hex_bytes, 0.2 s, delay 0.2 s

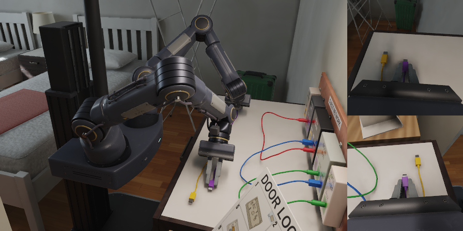R 120 591 727, -19 74 -64, -96 0 28, 15. L 316 588 1288, 26 67 70, 94 1 -35, 14. Base. Camera 610, 0 44 90, 100 0 0

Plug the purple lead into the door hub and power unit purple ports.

8AD75E73A92E8036A6FF98A38F16C76CA7F792AFFF800800800
